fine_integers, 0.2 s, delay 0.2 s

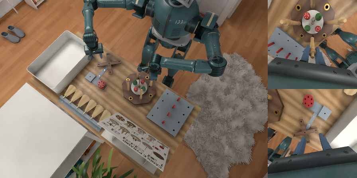R 445 -343 1009, -1 0 -100, 59 -81 -1, 46. L 407 50 1008, 0 1 -100, -93 -37 0, 19. Base. Camera 889 176 2078, -31 -17 -94, -47 89 -1
44538,-34337,100932,-29820,-9734,72,4553,40732,4956,100844,-26003,17555,51,1888,0,0,0

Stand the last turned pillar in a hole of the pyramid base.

44541,-34322,100934,-29817,-9733,72,4553,40716,4495,99867,-26032,17568,-21,0,-5,22,1
